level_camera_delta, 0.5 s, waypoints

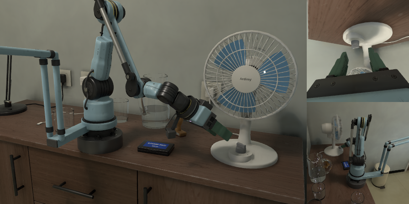R 200 320 857, 75 62 22, -37 11 92, 55. Camera 422, 0 25 97, 100 0 0

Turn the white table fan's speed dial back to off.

R520514497517513488500
